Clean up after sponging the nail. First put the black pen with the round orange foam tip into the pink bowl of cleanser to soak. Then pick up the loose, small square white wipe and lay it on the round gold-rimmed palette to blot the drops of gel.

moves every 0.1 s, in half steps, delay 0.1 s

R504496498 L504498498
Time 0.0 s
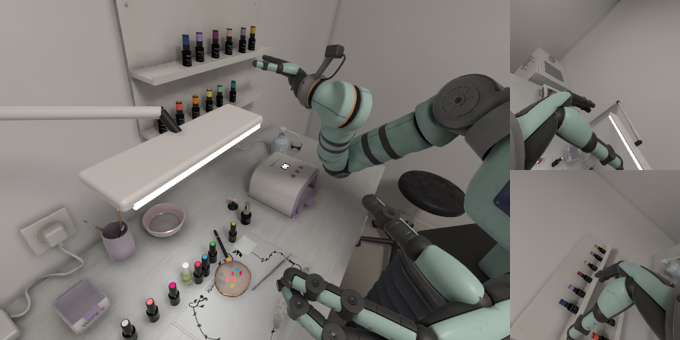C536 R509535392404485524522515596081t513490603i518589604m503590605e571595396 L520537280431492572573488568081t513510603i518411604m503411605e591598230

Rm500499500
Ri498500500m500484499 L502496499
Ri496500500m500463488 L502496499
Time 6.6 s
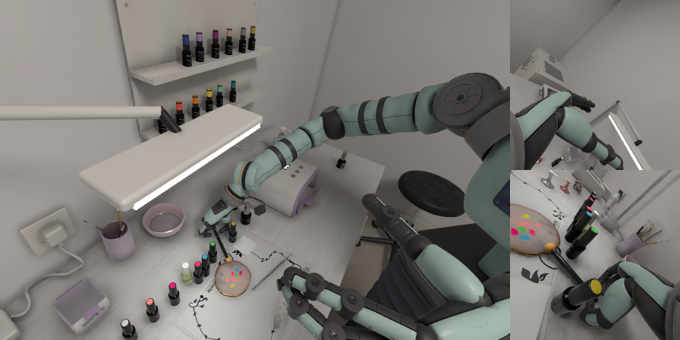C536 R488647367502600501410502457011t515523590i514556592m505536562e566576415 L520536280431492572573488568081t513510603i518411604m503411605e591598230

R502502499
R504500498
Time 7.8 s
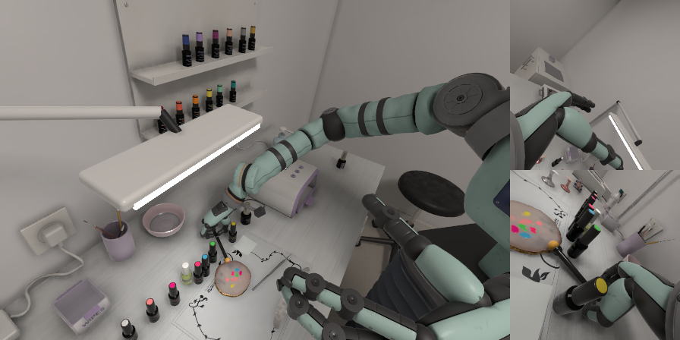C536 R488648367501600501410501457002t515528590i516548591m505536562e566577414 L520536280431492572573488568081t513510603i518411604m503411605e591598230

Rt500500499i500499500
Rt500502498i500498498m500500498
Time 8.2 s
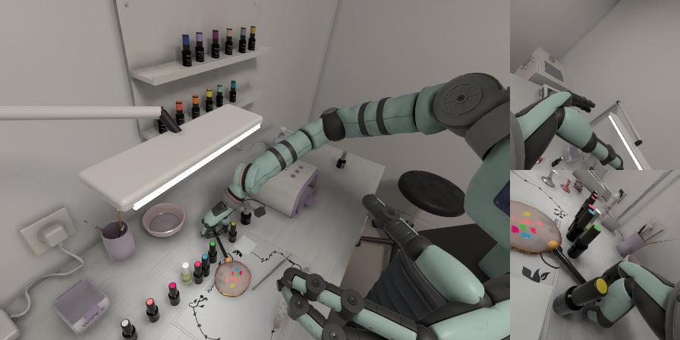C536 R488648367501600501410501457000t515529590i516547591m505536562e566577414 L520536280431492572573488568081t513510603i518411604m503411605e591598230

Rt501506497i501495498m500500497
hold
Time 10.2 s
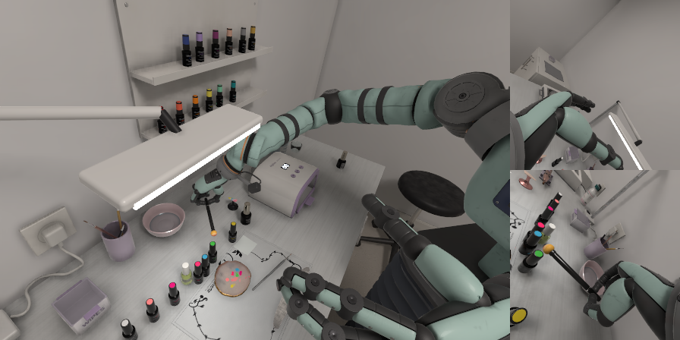C536 R480621372493599516403497475000t515531590i516546591m505537553e563566419 L520536280431492572573488568081t513510603i518411604m503411605e591598230

R466496523522526517500
R467496520522526517500
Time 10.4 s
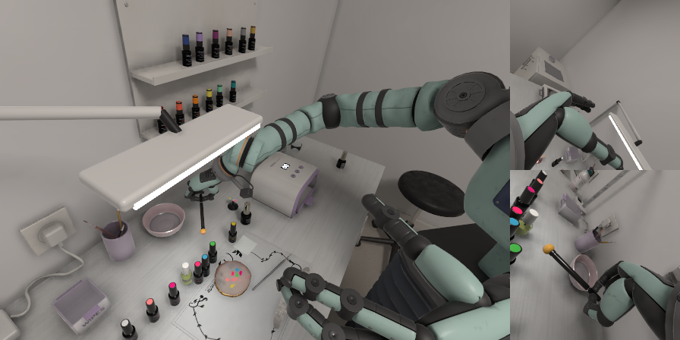C536 R476621375490597524401494485000t515531590i516546591m505537553e561568416 L520536280431492572573488568081t513510603i518411604m503411605e591598230

R468498522521526515500
R466498523521526515500
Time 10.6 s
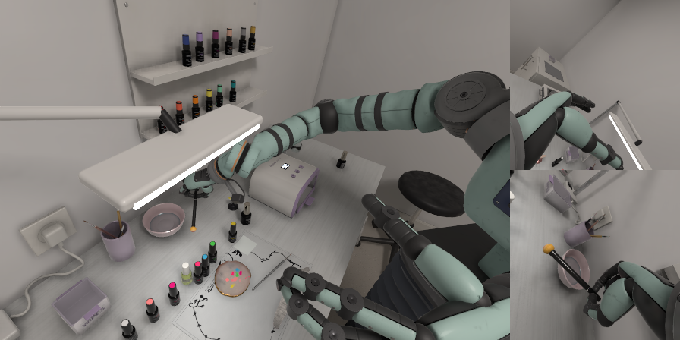C536 R472621378487594532401489494000t515531590i516546591m505537553e560570413 L520536280431492572573488568081t513510603i518411604m503411605e591598230

R465496521521526515500
R465496521521526515500
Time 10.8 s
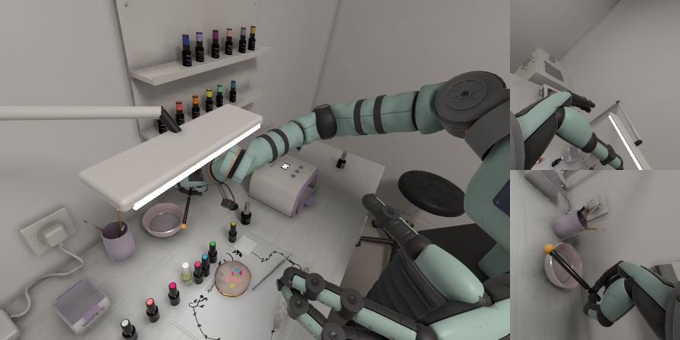C536 R468621381486590541401484502000t515531590i516546591m505537553e557573409 L520536280431492572573488568081t513510603i518411604m503411605e591598230

R466498523521528515500
R469496519521524515500
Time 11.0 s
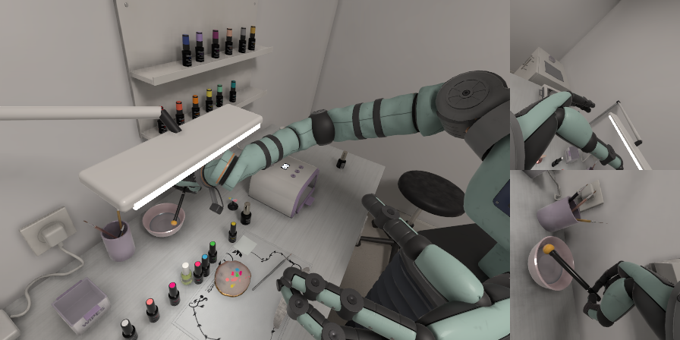C536 R464621384486586549403478511000t515531590i516546591m505537553e555574404 L520536280431492572573488568081t513510603i518411604m503411605e591598230

R478496514516518513500
R486498508510512509500
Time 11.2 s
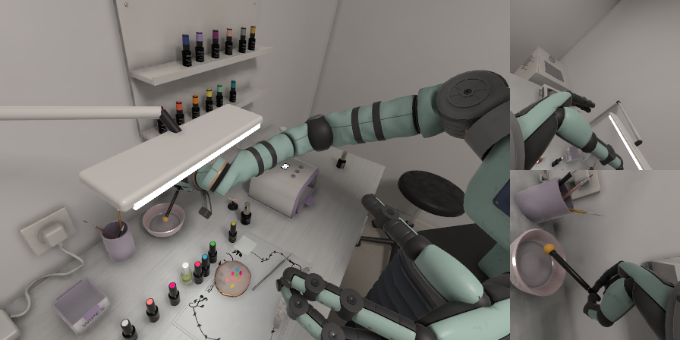C536 R461621386486582556405472518000t515531590i516546591m505537553e552576398 L520537280431492572573488568081t513510603i518411604m503411605e591598230

R495496504506506504500
R501496502
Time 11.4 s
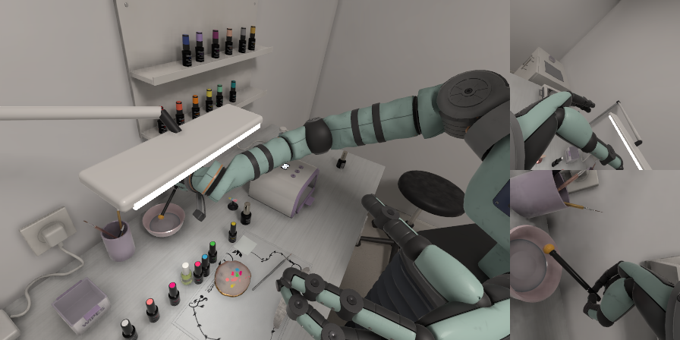C536 R459621387487580558407470520000t515531590i516546591m505537553e550576395 L520536280431492572573488568081t513510603i518411604m503411605e591598230

hold
hold
R501510497499500503500
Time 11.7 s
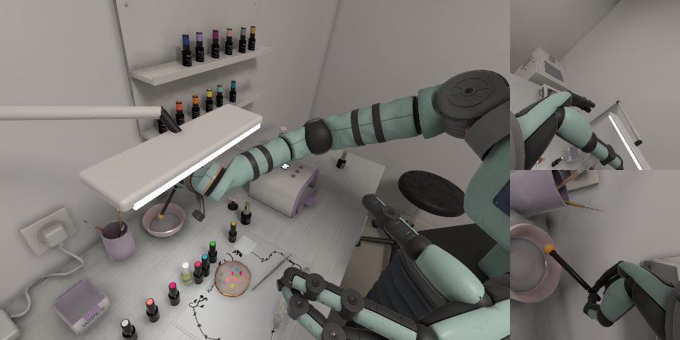C536 R459621387487580559407469520000t515531590i516546591m505537553e550576394 L520536280431492572573488568081t513510603i518411604m503411605e591598230

R501524497497502503500
R501536497493502503500
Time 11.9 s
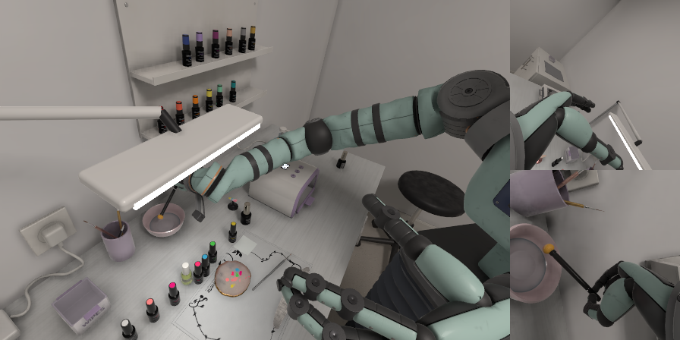C536 R459622387486580559407469521000t515531590i516546591m505537553e550577394 L520536280431492572573488568081t513510603i518411604m503411605e591598230

R501542497491502504500e498506484
R501536497
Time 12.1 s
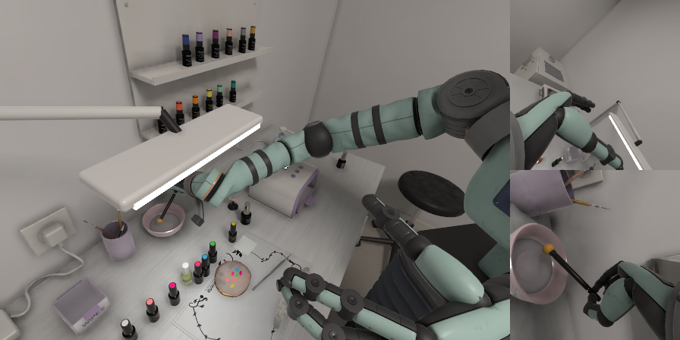C536 R459626387486581557408468522000t515531590i516546591m505537553e550578392 L520536280431492572573488568081t513510603i518411604m503411605e591598230

R501526497
R504516498
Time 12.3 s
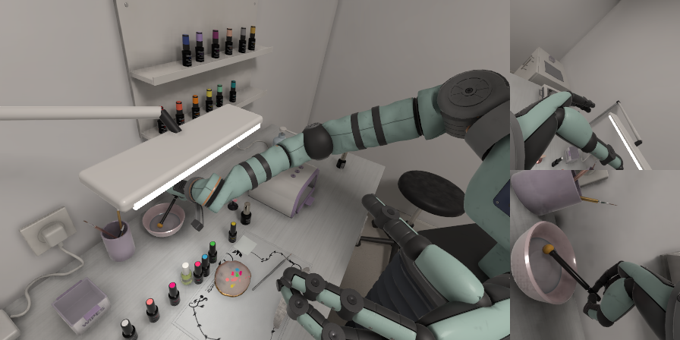C536 R459631387485582555408468524000t515531590i516546591m505537553e550579391 L520536280431492572573488568081t513510603i518411604m503411605e591598230

R504508498t501505498i501495498
Rt500502499i500498499
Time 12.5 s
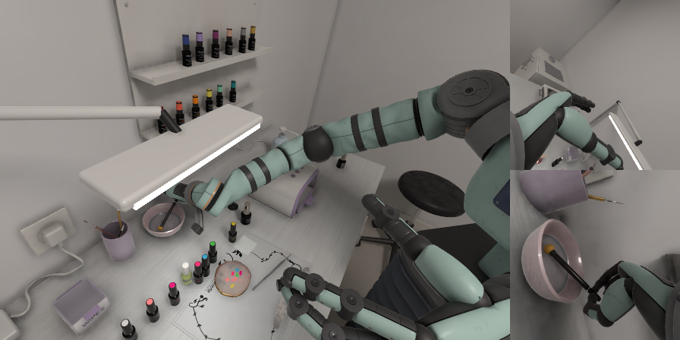C536 R459633387485582555408468524000t515531590i516546591m505537553e550579390 L520537280431492572573488568081t513510603i518411604m503411605e591598230

R502498499t500499500i500501500
Rt500499500
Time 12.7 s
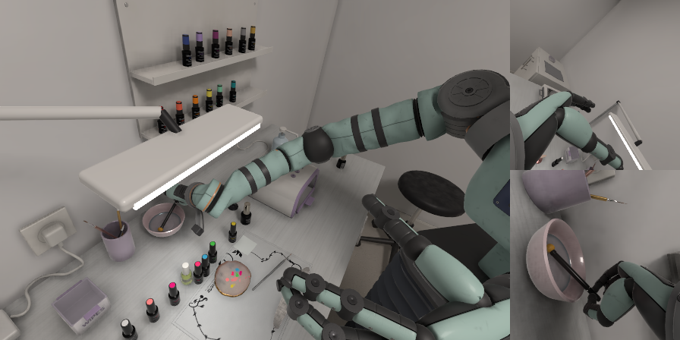C536 R459634387485582555408468524000t515530590i516546591m505537553e550580389 L520536280431492572573488568081t513510603i518411604m503411605e591598230

Rt500498500i500502500
Rt500498500i500502500
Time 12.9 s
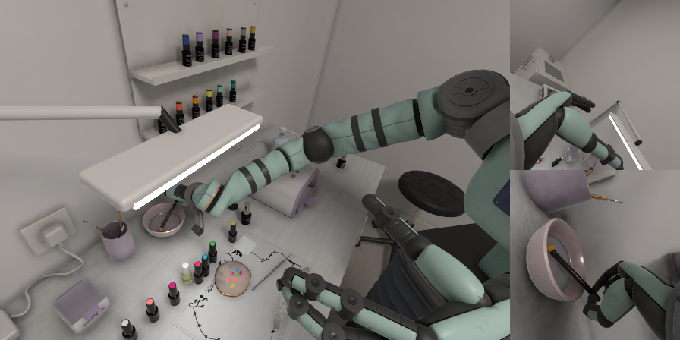C536 R459634387485582555408468524001t514529590i515548592m505537553e550580389 L520536280431492572573488568081t513510603i518411604m503411605e591598230

Rt500494500i499507499m500500501
Rt500494501i499507500m500499505
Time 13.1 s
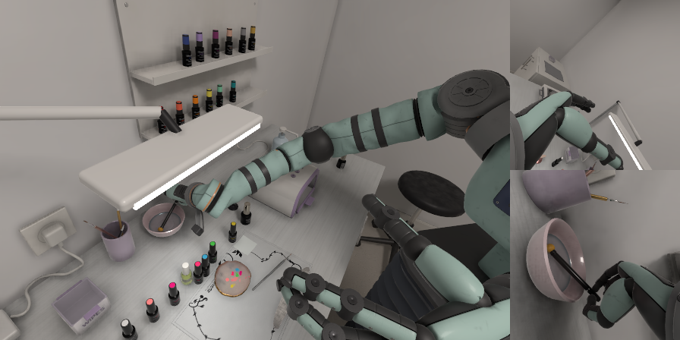C536 R459634387485582555408468524003t514528590i515549592m505537553e550580389 L520536280431492572573488568081t513510603i518411604m503411605e591598230

Rt500496500m500499506
Rm500499506
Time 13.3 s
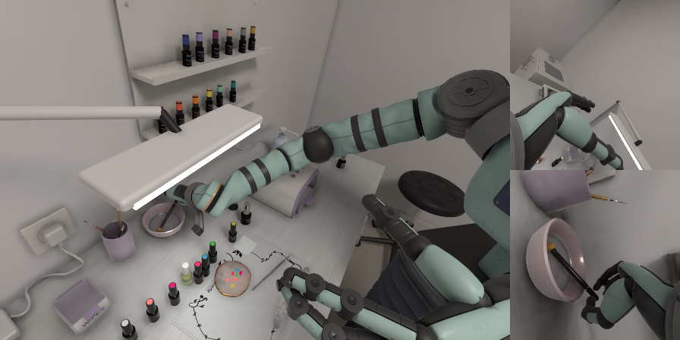C536 R459634387485582555408468524009t514524590i515554591m505537555e550580389 L520536280431492572573488568081t513510603i518411604m503411605e591598230

Rm500500504
Rm500500503
